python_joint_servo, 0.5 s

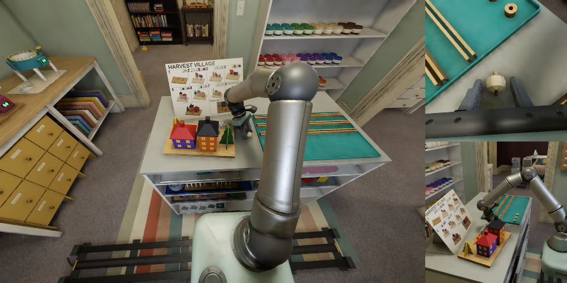R joints 11 37 21 98 -36 77 152, 507 -59 19, -32 -44 -84, -82 58 0, 46. Torso joints 484. Base. Head -2 51. Camera 8 148 590, 62 -2 -78, -3 -100 0
arm.servo_j([0.196, 0.642, 0.368, 1.706, -0.637, 1.337, 2.649])
arm.gripper.move(0.046)
torso.move(0.484)
base.move(0.000, 0.000, 0.000)
head.move(-0.031, 0.898)

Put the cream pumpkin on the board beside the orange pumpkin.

arm.gripper.move(0.000)
